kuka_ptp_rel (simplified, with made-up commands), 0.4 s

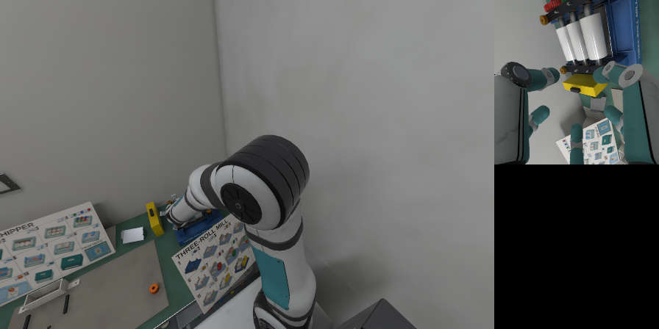R joints -21 7 134 -99 15 6, 578 132 286, 69 -1 -72, -23 95 -23, 78, tips 0 -46 147, 44 -14 147, 28 38 147, -28 38 147, -44 -14 146. Torso joints 745. Base. Camera 14 140 905, 67 -44 -60, -55 -83 0

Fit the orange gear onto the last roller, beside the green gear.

PTP_REL {A1 -17.46, A2 3.34, A3 -1.17, A4 11.94, A5 16.65, A6 -8.67}
GRIP(77.4)
